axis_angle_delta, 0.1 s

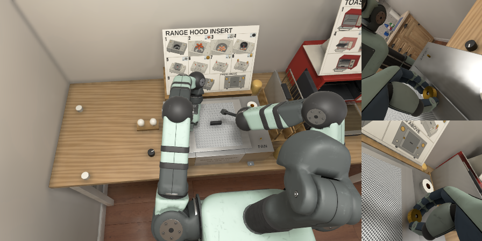R 465 -127 142, 0 0 -100, 74 -67 0, 16, tips 9 22 104, 19 51 105, 5 50 105, -8 36 47. L 462 115 145, -1 0 -100, 99 -14 -1, 23, tips 19 -21 105, 19 -58 106, 4 -56 105, -9 -36 47. Base. Camera 23 198 975, 48 -5 -87, -8 -100 1

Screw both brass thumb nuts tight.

right position: 0.0 0.0 0.0; rotation: -0.02 0.05 -1.00 0.3; gripper: 0.1; thumb: 1.2 2.5 -0.9; index: -0.2 -1.2 -0.5; middle: 0.0 -1.1 -0.5; ring: 0.0 0.1 0.0
left position: 0.1 0.2 -0.1; rotation: 0.00 0.01 1.00 11.0; gripper: 3.7; thumb: -0.7 0.8 -0.1; index: 0.0 -0.6 -0.1; middle: 0.0 -0.7 0.0; ring: 0.0 0.1 0.4
base: 0.0 0.0 0.0
